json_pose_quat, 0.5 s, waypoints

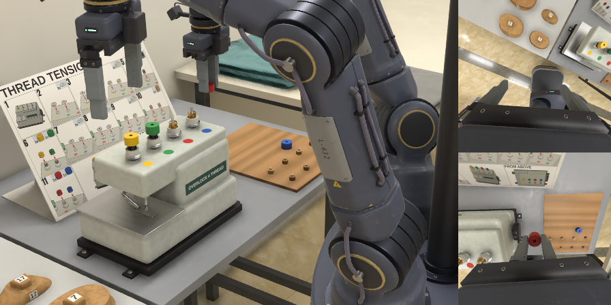R 485 -348 229, 1 0 -100, -28 -96 0, 26. L 424 222 430, 0 0 -100, 0 -100 0, 110. Base. Camera -12 1118 808, 27 -86 -43, -96 -28 -3
{"right": {"position": [0.485, -0.348, 0.229], "rotation": [0.001, 0.990, -0.144, 0.004], "gripper": 0.026}, "left": {"position": [0.424, 0.222, 0.430], "rotation": [0.000, -1.000, 0.000, 0.001], "gripper": 0.110}, "base": [0.000, 0.000, 0.000]}

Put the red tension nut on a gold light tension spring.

{"right": {"position": [0.491, -0.209, 0.268], "rotation": [-0.001, 0.992, -0.129, 0.001], "gripper": 0.018}, "left": {"rotation": [0.000, -1.000, 0.000, 0.000]}}
